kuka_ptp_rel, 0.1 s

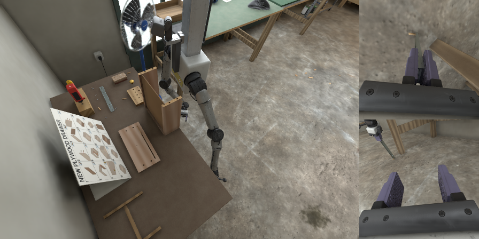R joints 14 3 -135 63 -93 -74 -50, 54 106 274, 51 86 0, 86 -51 0, 60. L joints -19 43 10 35 50 -28 -84, 75 782 219, 2 40 -92, 66 68 31, 8. Torso joints 11. Base. Camera 503 888 1700, -25 -47 -85, -92 40 5

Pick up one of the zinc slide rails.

R: PTP_REL {A1 0.09, A2 0.05, A3 0.01, A4 0.07, A5 0.01, A6 0.02, A7 0.01}
L: PTP_REL {A1 -0.67, A2 -0.09, A3 0.29, A4 2.47, A5 -2.81, A6 -3.78, A7 6.08}
L: GRIP(0.0)
